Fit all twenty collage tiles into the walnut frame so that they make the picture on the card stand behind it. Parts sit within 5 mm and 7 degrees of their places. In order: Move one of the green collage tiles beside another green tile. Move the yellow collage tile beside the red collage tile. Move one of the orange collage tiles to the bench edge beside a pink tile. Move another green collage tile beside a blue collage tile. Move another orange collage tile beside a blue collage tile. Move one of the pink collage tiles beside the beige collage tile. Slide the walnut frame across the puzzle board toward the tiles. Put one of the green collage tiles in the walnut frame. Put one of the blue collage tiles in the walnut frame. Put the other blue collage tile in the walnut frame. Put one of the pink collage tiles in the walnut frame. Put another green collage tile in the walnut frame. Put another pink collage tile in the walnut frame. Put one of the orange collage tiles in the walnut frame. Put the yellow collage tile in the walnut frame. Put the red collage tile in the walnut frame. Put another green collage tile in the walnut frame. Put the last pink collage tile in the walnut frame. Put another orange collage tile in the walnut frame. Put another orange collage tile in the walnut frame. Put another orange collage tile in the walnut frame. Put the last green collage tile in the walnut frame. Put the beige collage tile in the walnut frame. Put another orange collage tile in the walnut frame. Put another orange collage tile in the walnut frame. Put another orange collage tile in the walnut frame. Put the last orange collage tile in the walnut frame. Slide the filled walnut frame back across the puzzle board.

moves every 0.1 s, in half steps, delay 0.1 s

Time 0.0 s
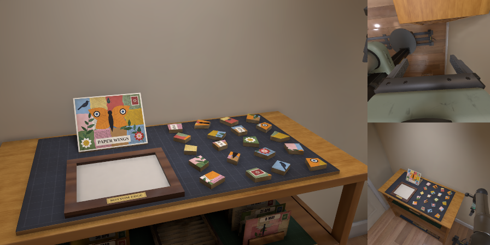C523 R646550476500600500471500596110e684471396

hold
R497498497
R491496493500502500500
R473492483500506500500
R449486468500512500500
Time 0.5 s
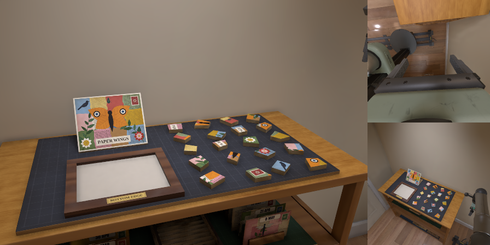C523 R644549474500600500473500596110e684471396

R430486454500516500500
R420490446500520500500
R414494442500520500500
R411498441500520500500
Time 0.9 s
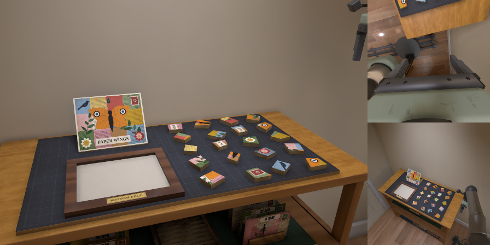C523 R627547463500600500486500599110e682471393

R409500441500522500500
R411500441498522501500
R411500441498520501500
R411500441500520500500
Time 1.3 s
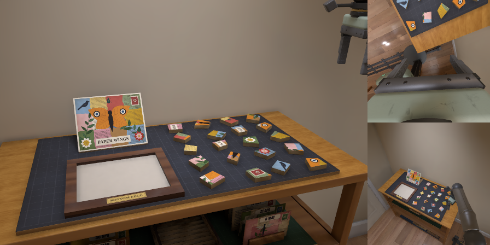C523 R607547450500600500503500600110e675472393

R411502441500520500500
R412500442501520502500
R412500442501522502500
R411500441500522500500
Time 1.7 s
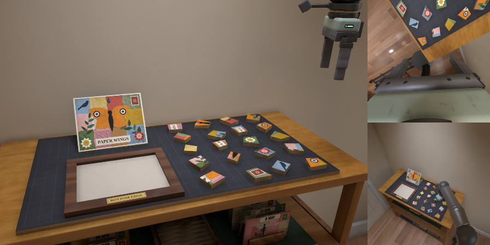C523 R587547437500600500519500598110e665475393

R411500441500520500500
R412500442498520501500
R412502442498520501500
R411502441501520502500
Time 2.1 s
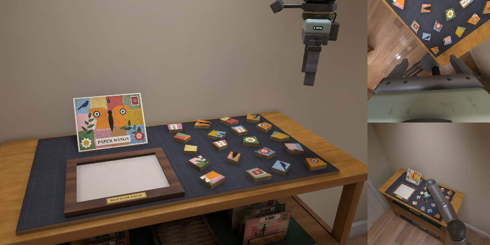C523 R567547424501600500534500594110e651481392

R411500441501520502500
R411500441500522500500
R418502446500520500500
R426502451500516500500
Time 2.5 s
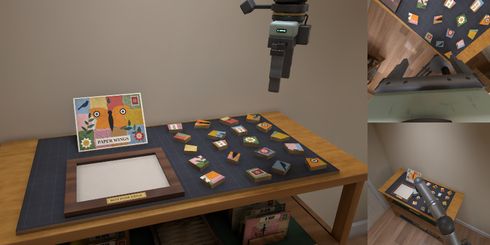C523 R548547411501600500548499587110e635491389

R448500466499512503500
R470502480499506503500
R490498491
R497500497500502500500
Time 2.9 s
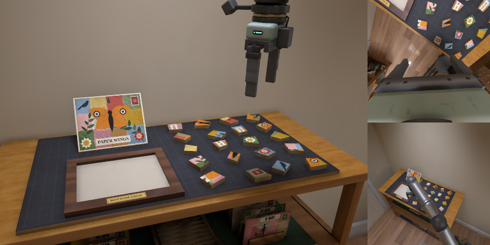C523 R540547406500600500553500585110e629497388

hold
R501500502500500500500
hold
B500497500
B500488500
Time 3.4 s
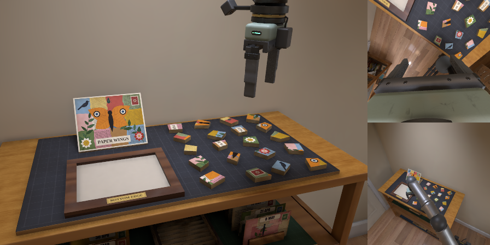C523 R540547406500600500554500584110e628497388

B500475500
B500463500
R499500503 B500454500
B501446500
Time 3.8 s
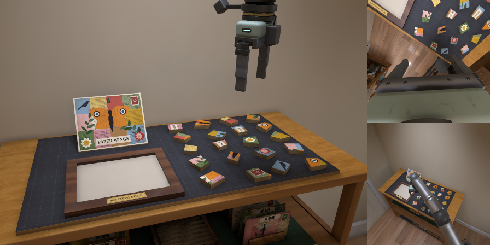C523 R535547423500600500554500584110e624497402

B501440500
B500437500
B500437501
B500439501
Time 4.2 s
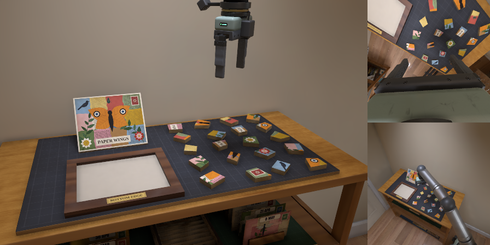C523 R527547446500600500554500584110e616497428

B500443500
B501450500
B501458500
B499468500
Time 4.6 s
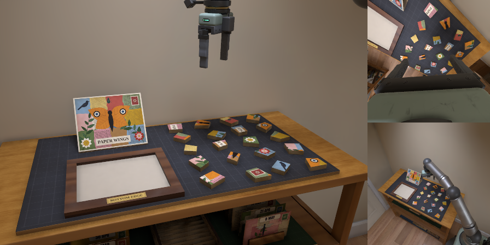C523 R520547468500600500554500584110e609497450

B499480500
B501492500
hold
hold
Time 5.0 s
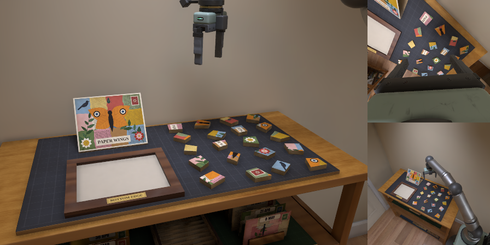C523 R519547473500600500554500584110e607497455

hold
hold
hold
R499506494500502500500
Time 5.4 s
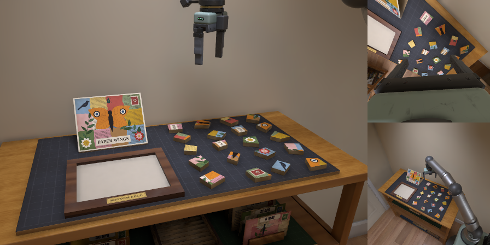C523 R519547473500600500554500584110e607497455

R496516482500504500460
R494534457500512500460
R489552430500518500460
R484562409500524500480
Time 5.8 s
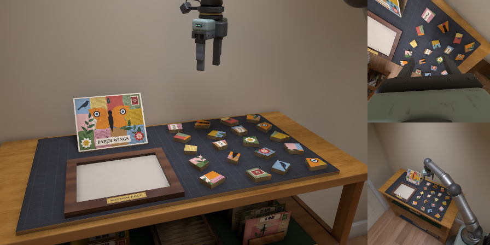C523 R518554463500600500561500579066e607497450

R485566400500528500500
R485568395500528500500
R484568398500528500500
R486568412500524500500
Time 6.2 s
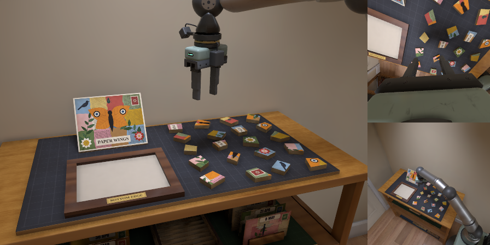C523 R514569441500600500576500565055e604501440

R490568428500518500500
R493568455501512502500
R496568480
R498568496498502501500
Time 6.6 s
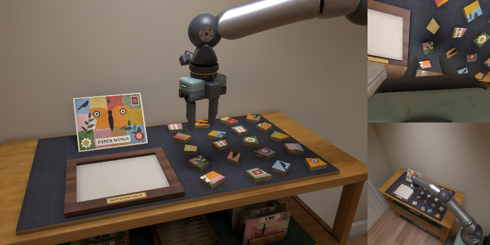C523 R512584430500600501582500557055e601506433

R500566500
R501564502
R500558500
R500540500
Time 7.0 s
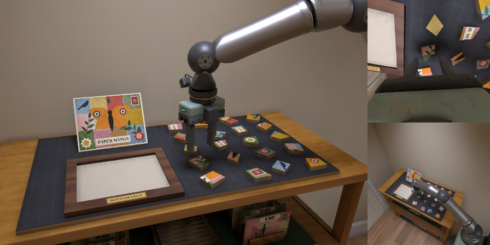C523 R512598430500600500583500557055e598510433

R500520500
R500506500
R500502500
hold
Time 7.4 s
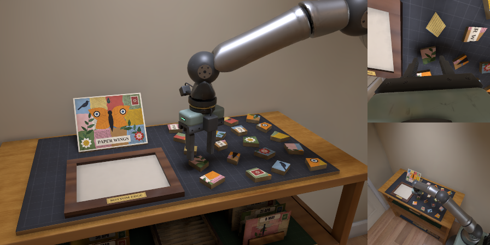C523 R512601430500600500582500557055e597511433

hold
R500504500
R500510500
R502520499
R502526499
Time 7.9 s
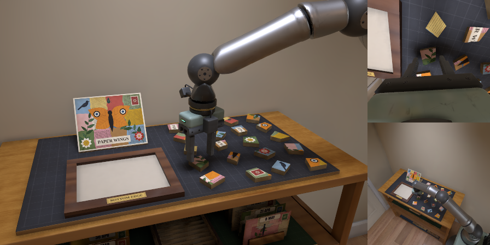C523 R512604430500600500582500557055e597512433

R499522498
R499514498
R500506500
R500502500
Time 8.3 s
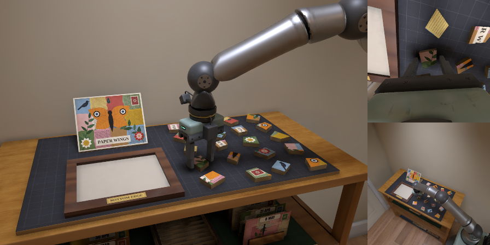C523 R512607430500600500582500557055e596513432

R500500500500500500482
R500500500
hold
hold
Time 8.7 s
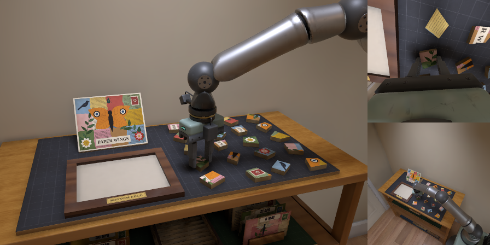C523 R512607430500600500582500557040e596513433

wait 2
R500496500
R500488500
R501476502
R500466509500498500500
R500470530500492500500
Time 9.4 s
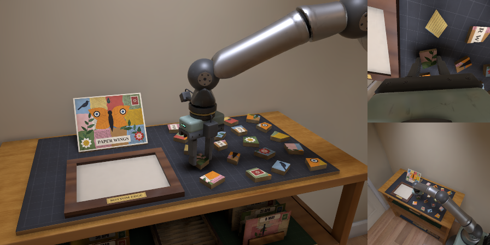C523 R512603431500600500582500557040e597511433

R502480556500488500500
R502490580500484500500
R503498597500482500500
R502500606500480500500
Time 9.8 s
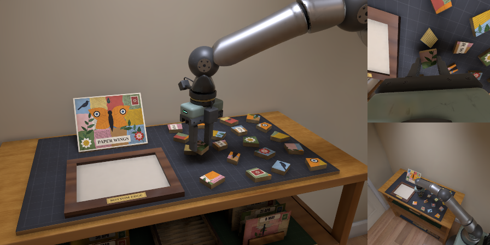C523 R513599444500600500576500565040e597509442

R502500606500478500500
R503500603502478499500
R504502599502480499500
R502508580500484500500
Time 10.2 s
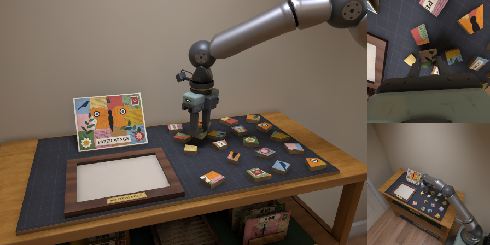C523 R514600470500600500563500578040e597509453

R501514556500490500500
R500522530500494500500
R500524511
R501524502
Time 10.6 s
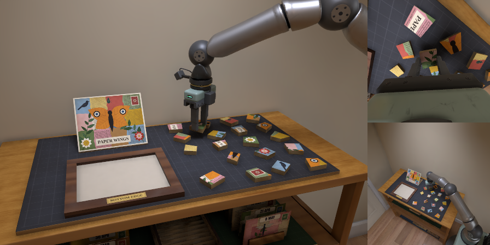C523 R514603478500600500559500581040e595512458

R499520498
R499514498
R499506498500500500510
R500500500500500500506
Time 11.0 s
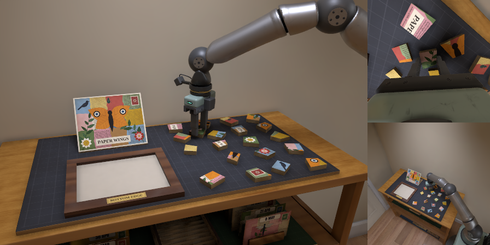C523 R514607478500600500559500581040e595513458

R500500500
hold
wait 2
R500496500
R500490500
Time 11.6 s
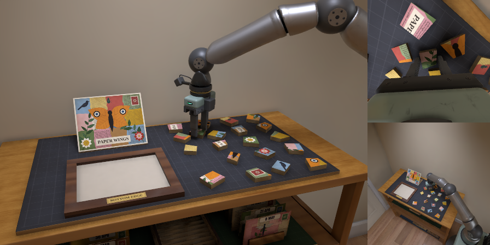C523 R514607478500600500559500581046e595513458

R498478496500506500500
R496470486500514500503
R492474466500534500500
R487482449500554500500
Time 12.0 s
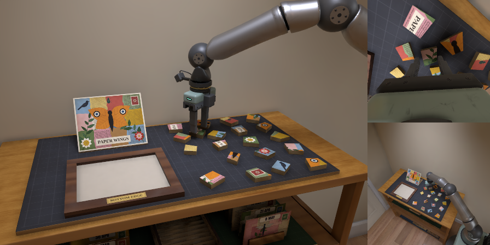C523 R513602476500600500565500576049e596512455

R481490432500572500500
R482496423500582500500
R481502421500582500500
R482502427500578500500
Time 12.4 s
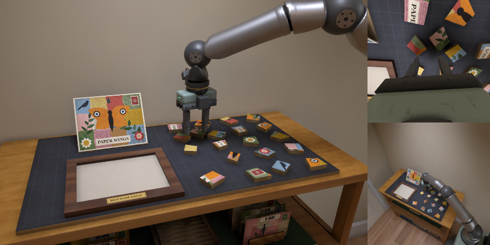C523 R509600461500600500595500530049e594514444

R485504445500560500500
R491506465500540500500
R495504483500520500500
R498502494500508500500
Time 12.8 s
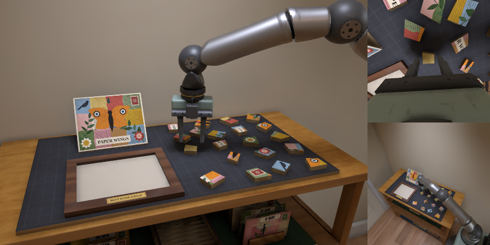C523 R507601450500600500600500490049e592517438

hold
R502500499
hold
hold
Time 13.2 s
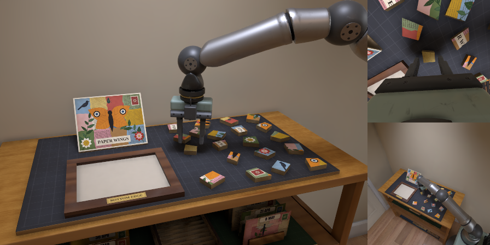C523 R506601450500600500599500488049e592517438

R500506500
R500512500
R500520500
R499526498500498500500
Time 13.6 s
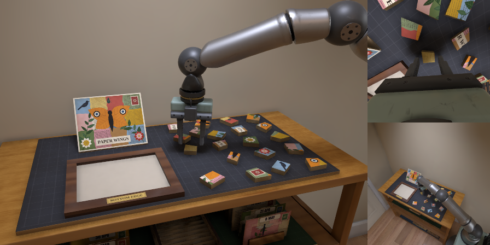C523 R506603450500600500599500488049e592518438

R499522498
R500514500
hold
R500502500
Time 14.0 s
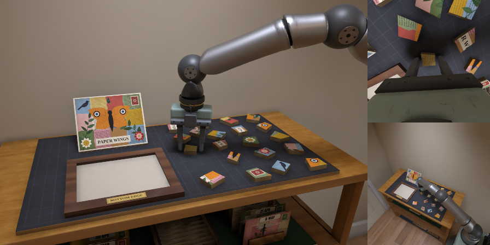C523 R506607449500600500599500489049e591519438

R500500500500500500482
hold
hold
hold
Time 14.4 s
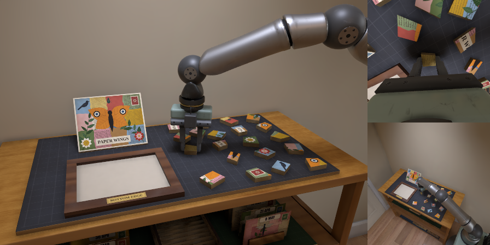C523 R506607449500600500599500489035e591519438

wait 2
R500496500
R500488500
R501476502500502500500
R506466508500506500500
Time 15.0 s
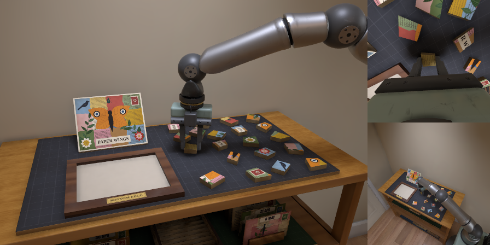C523 R507603450500600500599500488035e592518438

R517468525500522500500
R531480546500538500500
R543490569500554500500
R554496584500566500500
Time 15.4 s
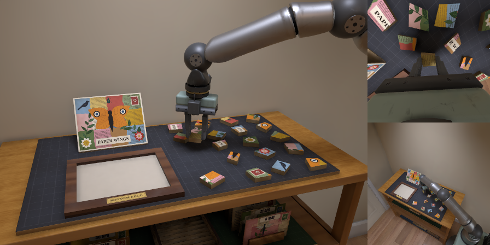C523 R513600459500600500593500462035e596511439

R559500590502572499500
R559500590502572499500
R558500588500572500500
R555502585500568500500
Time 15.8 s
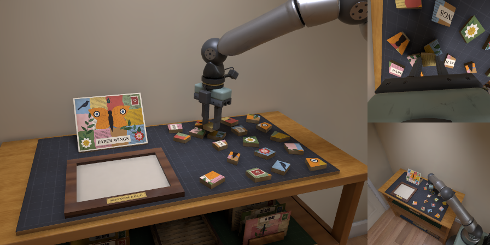C523 R527600481500600500553500416035e601505443

R545508568500554500500
R531514547500540500500
R516520528502522499500
R507524510501508497500
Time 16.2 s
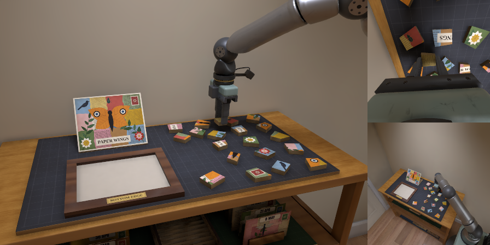C523 R533602490500600500531500405035e601504445

R501524502
R500520500
R499512498
R499506498501500502510
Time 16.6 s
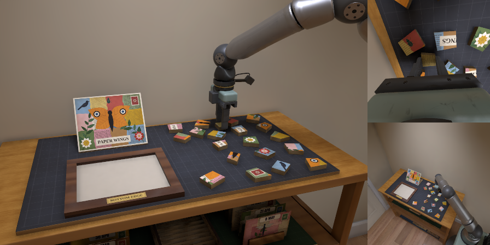C523 R533607490501600500530500405035e599506446

R499504498501500502506
R500500500
hold
hold
hold
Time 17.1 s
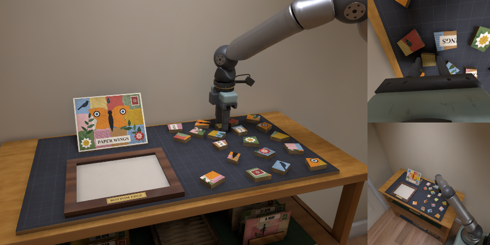C523 R533607490500600501530501405041e600506445

R500496500
R499488498
R498476490500498500500
R496468476500496500513
R491474449500492500500
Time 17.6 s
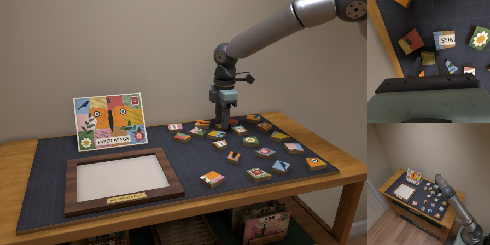C523 R533603489500600501531501405041e601503444

R485484421499488498500
R481492401499484498500
R480498393500484500500
R481500391500484500500
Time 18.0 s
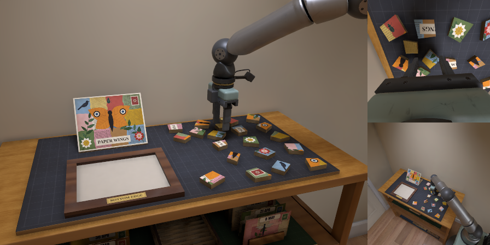C523 R530600471500600500540500408054e604502435

R481500391500482500500
R481500391500482500500
R481500391500484500500
R478500390498484501500
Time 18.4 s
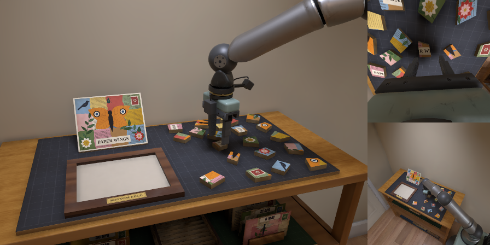C523 R525600446500600501552500414054e605504425

R479502391498482501500
R481502395500482500500
R482502399500484500500
R486504419500488500500
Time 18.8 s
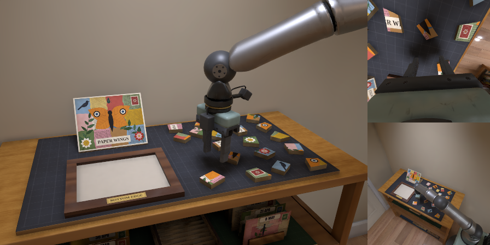C523 R521600423500600500563500422054e604509416

R491504443500492500500
R494504470498496501500
R497504488
hold
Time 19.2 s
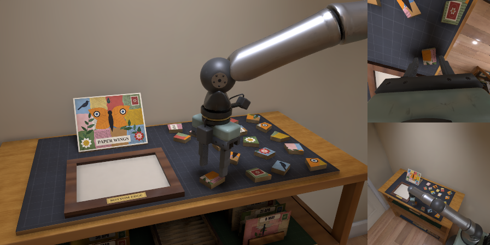C523 R519601412500600500567500425054e604511414

R500500500
hold
hold
R500506500
R500512500
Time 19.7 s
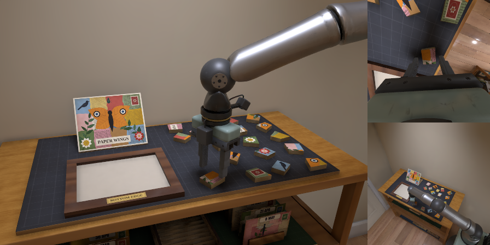C523 R519602412500600500567500425054e604511414

R500520500
R500524500
R500522500500498500500
R500514500
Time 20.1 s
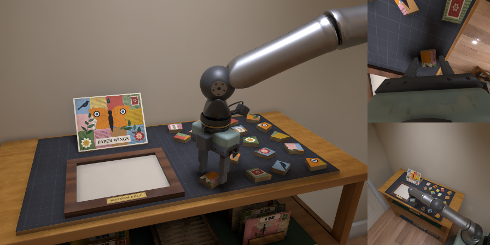C523 R519606412500600500567500426054e602513413

R500506500
R500502500
R500500500500500500483
hold
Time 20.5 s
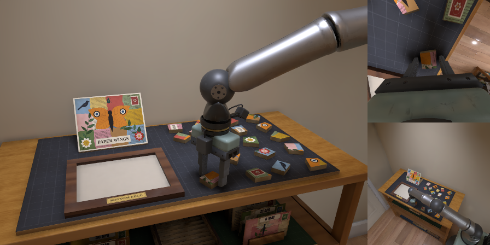C523 R519607412500600500567500426040e602513413

hold
hold
R500500500500500500497
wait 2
R500494500
R501486502
R503474503
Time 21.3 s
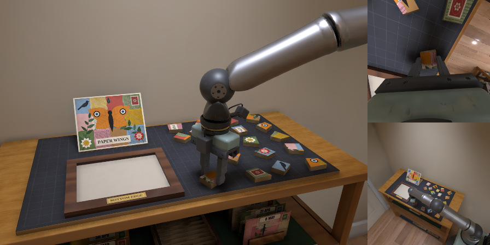C523 R519606412500600500567500426039e603513413

R511466506500502500500
R532470519502504499500
R556482534502506499500
R577492547500510500500
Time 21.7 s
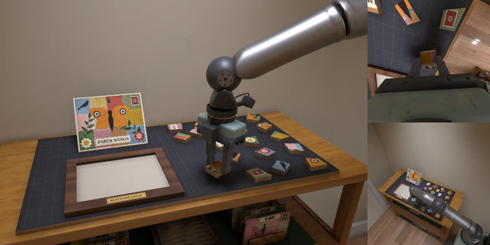C523 R526600416500600500565500424039e609505414

R590496557500512500500
R598498560500512500500
R597500558500510500500
R595500559499510498500
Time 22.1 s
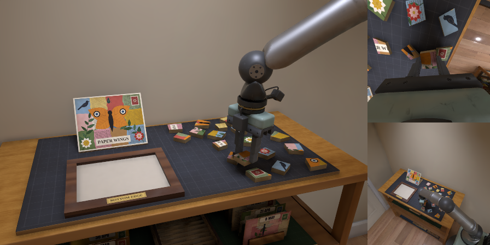C523 R546599429499600500558500419039e622491419

R596500561501512497500
R596500561502512499500
R597500558500512500500
R595498559499512498500
